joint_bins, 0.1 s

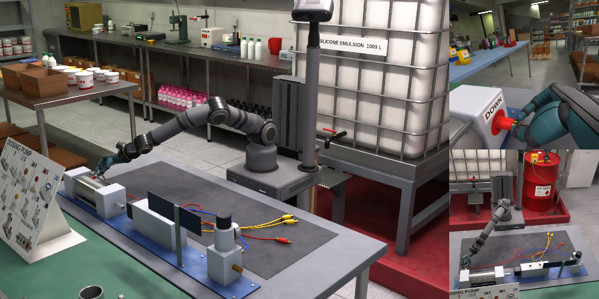R joints 2 54 -38 76 -9 3 109, 652 -328 945, 77 -3 -64, -5 -100 -1, 3, tips 13 29 104, 13 52 106, 5 38 53. Torso joints 528. Base. Camera 1543 1315 1696, -65 -68 -34, -72 70 -2

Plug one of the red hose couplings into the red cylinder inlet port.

121 113 126 145 125 124 123 21 128 126 128 128 129 128 128 128 129 128 128 128 128
